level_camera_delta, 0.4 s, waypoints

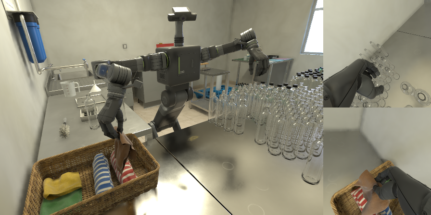R -173 329 552, 17 98 9, -55 17 -82, 0, tips 18 47 122, 26 56 126, 5 53 124, -13 49 122, -27 51 109. L 521 211 976, 0 100 0, -33 0 94, 30, tips 15 -24 125, 21 -69 125, 4 -69 125, -13 -70 122, -28 -72 110. Base. Camera 604, -2 38 93, 100 4 0

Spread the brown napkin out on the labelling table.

R583483527498482504500t501521489i494482492m500495497r500500500l500500500 L500500500500500500501t500499500i500500500m500501500r500500500l500500500 B500500500
